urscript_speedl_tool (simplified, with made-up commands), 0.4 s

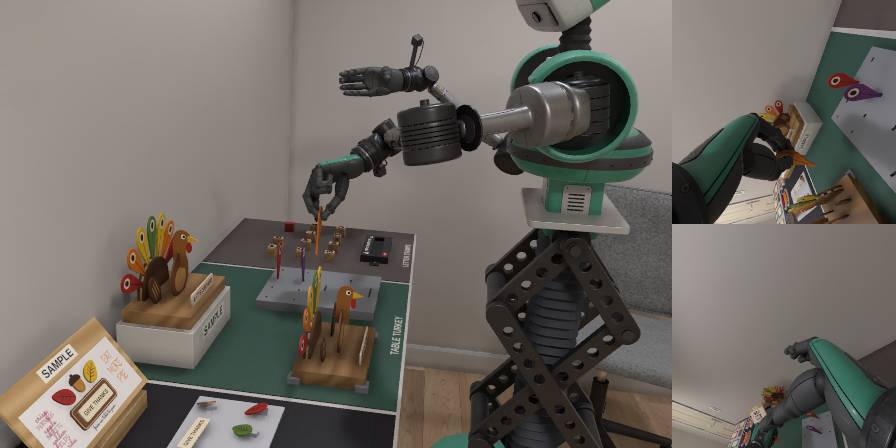R 80 131 1628, -36 1 -93, -93 5 37, 96, tips 15 -12 123, 21 106 124, 4 106 125, -13 107 122, -28 104 102. L -11 377 1247, -19 74 -64, 98 7 -21, 0, tips 15 -40 124, 24 -53 126, 6 -54 125, -10 -42 56, -22 -42 51. Base. Camera 589, 2 30 95, 100 -5 0

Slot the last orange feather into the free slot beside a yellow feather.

right: speedl(in_tool([0.000, 0.000, 0.000, 0.00, 0.00, 0.00]), a=5)
right: rq_move(0)
right: set_thumb([0.000, 0.000, 0.000])
right: set_index([0.000, 0.000, 0.000])
right: set_middle([0.000, 0.000, 0.000])
right: set_ring([0.000, 0.000, 0.000])
right: set_little([0.000, 0.000, 0.000])
left: speedl(in_tool([-0.041, 0.065, 0.185, 0.01, -0.39, 0.05]), a=5)
left: rq_move(255)
left: set_thumb([0.000, 0.000, 0.000])
left: set_index([0.000, 0.000, 0.000])
left: set_middle([0.000, 0.000, 0.000])
left: set_ring([0.000, 0.000, 0.000])
left: set_little([0.000, 0.000, 0.000])
set_base([0.000, 0.000, 0.000])
